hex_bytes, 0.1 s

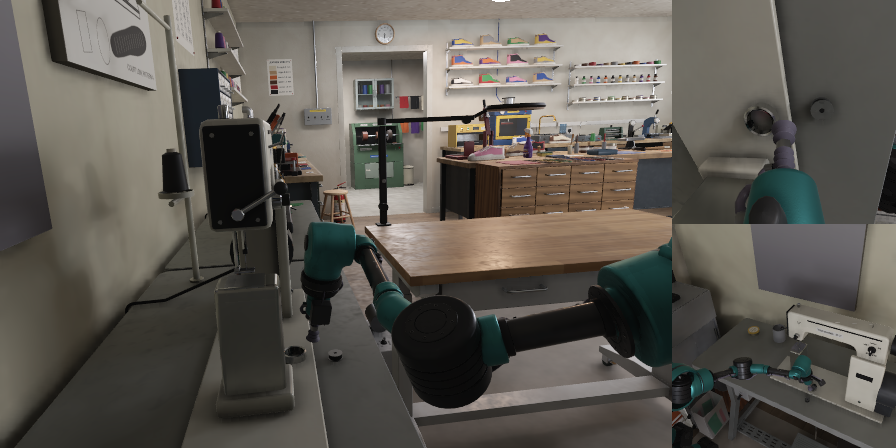R -56 362 722, -18 98 13, 97 15 21, 40. Camera 407, -1 21 98, 100 4 0

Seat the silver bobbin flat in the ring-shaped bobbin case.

7F788F8118758AA7F6000
